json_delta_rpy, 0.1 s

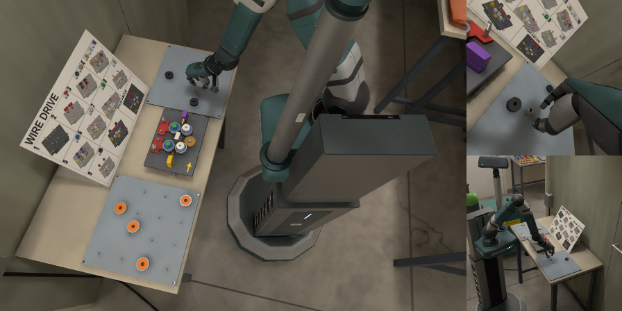R 304 402 926, 9 -4 -99, 42 91 0, 13, tips 15 27 124, 15 67 126, 6 43 74. Base. Camera -368 330 1827, 39 -5 -92, -2 -100 5

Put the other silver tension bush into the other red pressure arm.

{"arm": {"position": {"x": 0.1, "y": 4.8, "z": -8.0}}}
